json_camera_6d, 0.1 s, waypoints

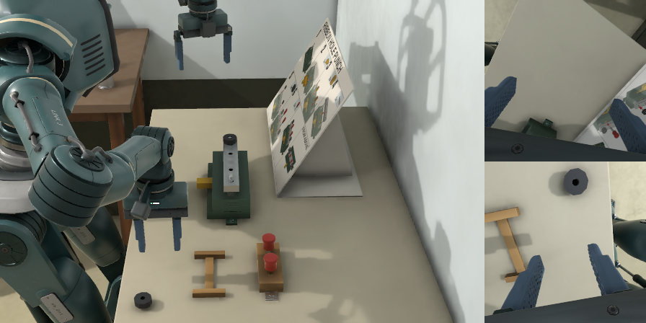R -151 150 1279, 0 85 52, -100 3 -5, 53. L -94 -247 1718, -1 86 52, 93 -19 32, 110. Base. Camera 1673, 0 -85 -52
{"right": {"position": [-0.151, 0.150, 1.279], "rotation": [0.062, 0.520, -0.852, -0.998, 0.034, -0.052], "gripper": 0.053}, "left": {"position": [-0.094, -0.247, 1.718], "rotation": [-0.373, -0.481, 0.793, 0.928, -0.187, 0.323], "gripper": 0.110}, "base": [0.000, 0.000, 0.000]}

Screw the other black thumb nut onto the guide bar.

{"right": {"position": [-0.169, 0.191, 1.244], "rotation": [0.434, 0.471, -0.768, -0.901, 0.228, -0.369], "gripper": 0.053}, "left": {"position": [-0.094, -0.247, 1.719], "rotation": [-0.364, -0.488, 0.794, 0.931, -0.190, 0.311], "gripper": 0.109}, "base": [0.001, 0.000, 0.000]}
